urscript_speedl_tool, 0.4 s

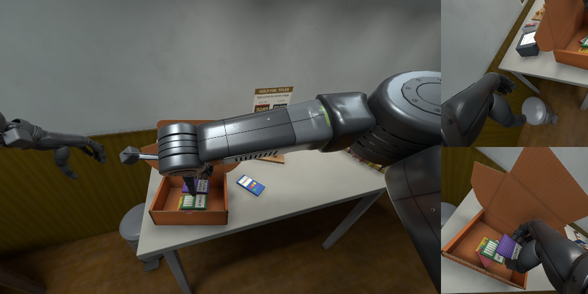R -73 329 295, 0 100 2, 2 -2 100, 45, tips 14 15 124, 21 75 125, 4 75 126, -13 71 121, -27 71 109. L -405 306 339, 0 100 0, -41 0 -91, 64, tips 15 -7 124, 21 -86 126, 4 -86 125, -13 -87 122, -26 -82 111. Base. Camera 449, 0 56 83, 100 0 0

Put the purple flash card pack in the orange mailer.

speedl(in_tool([0.011, -0.003, 0.003, 0.01, -0.01, -0.02]), a=5) # right
rq_move(176) # right
set_thumb([0.000, 0.000, 0.000]) # right
set_index([0.000, 0.000, 0.000]) # right
set_middle([0.000, 0.000, 0.000]) # right
set_ring([0.000, 0.000, 0.000]) # right
set_little([0.000, 0.000, 0.000]) # right
speedl(in_tool([0.001, -0.001, -0.001, 0.00, 0.00, 0.00]), a=5) # left
rq_move(85) # left
set_thumb([0.000, 0.000, 0.000]) # left
set_index([0.000, 0.000, 0.000]) # left
set_middle([0.000, 0.000, 0.000]) # left
set_ring([0.000, 0.000, 0.000]) # left
set_little([0.000, 0.000, 0.000]) # left
set_base([0.000, 0.000, 0.000])
